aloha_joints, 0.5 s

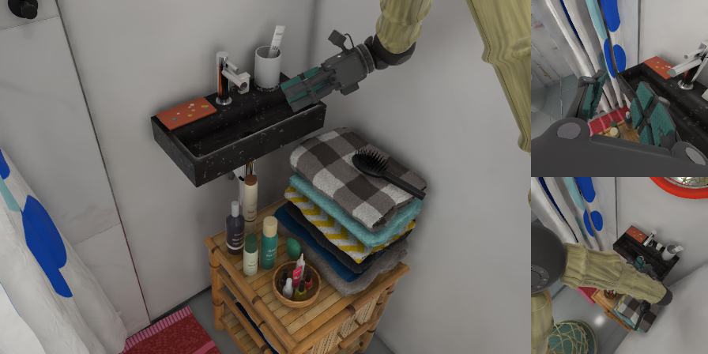R joints 145 17 -66 120 -87 90 -123, 524 -643 1050, 84 36 -41, 19 -90 -39, 50. Torso joints 567. Camera 500 157 1594, 7 -70 -71, -99 -13 4
[2.524, 0.292, -1.147, 2.088, -1.522, 1.563, -2.146, 0.45, 0.567]

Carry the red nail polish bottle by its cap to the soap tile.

[2.376, 0.187, -1.067, 2.301, -1.316, 1.349, -2.237, 0.45, 0.567]
